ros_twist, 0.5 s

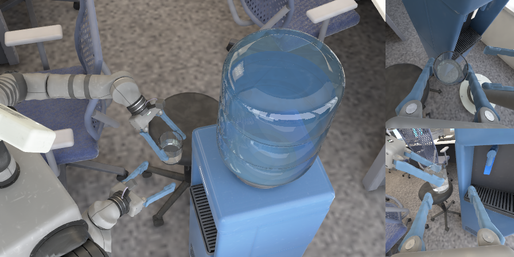R 403 34 804, 92 19 -35, 20 -98 0, 98. L 504 93 811, 22 -68 -70, -95 -31 0, 80. Camera -2 -621 2227, 35 43 -83, 79 -62 2

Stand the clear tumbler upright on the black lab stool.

right_twist: {linear: {x: 0.000, y: 0.000, z: 0.000}, angular: {x: 0.00, y: 0.00, z: 0.00}}
right_gripper: {position: 0.098}
left_twist: {linear: {x: 0.169, y: 0.061, z: -0.130}, angular: {x: 0.00, y: 0.00, z: 0.60}}
left_gripper: {position: 0.070}
